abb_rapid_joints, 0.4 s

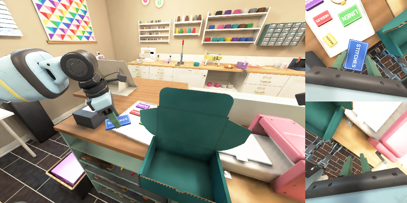R joints 147 55 -83 121 116 -105 20, 400 -238 1022, 1 0 -100, 77 -64 0, 24. L joints 145 61 -91 117 106 -87 8, 473 252 987, 17 -20 -97, -75 -66 0, 57. Torso joints 313. Base. Head 18 30. Camera 229 28 1238, 82 27 -50, 31 -95 0
T_ROB_R: MoveAbsJ [147.0,54.5,-82.6,120.8,116.0,-105.0,20.2], vmax, fine, tool0;
T_ROB_R: g_MoveTo 24.0;
T_ROB_L: MoveAbsJ [145.2,61.1,-90.6,116.6,106.1,-87.0,8.3], vmax, fine, tool0;
T_ROB_L: g_MoveTo 56.7;
Set_torso [312.6];
Set_base [0.0,0.0,0.0];
Set_head [18.1,30.0];

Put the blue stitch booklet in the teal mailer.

T_ROB_R: MoveAbsJ [146.9,54.7,-82.7,120.8,115.9,-105.0,20.0], vmax, fine, tool0;
T_ROB_L: MoveAbsJ [152.0,54.7,-92.4,131.4,103.7,-87.8,61.6], vmax, fine, tool0;
T_ROB_L: g_MoveTo 46.7;
